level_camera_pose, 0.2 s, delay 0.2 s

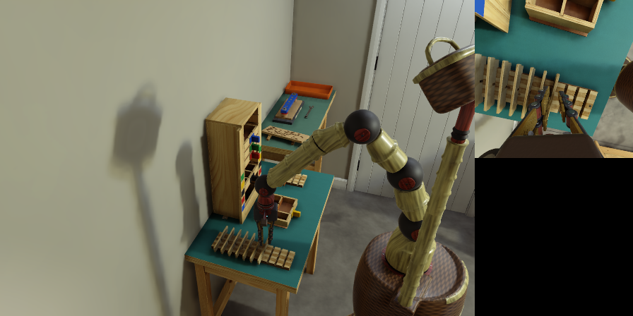R 81 1198 1158, 1 100 -1, 100 -1 -9, 19. Base. Camera 1268, -2 56 82, 100 3 0
R520800539501600499600499491019 B500500500

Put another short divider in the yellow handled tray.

R516800529501600500594499466019
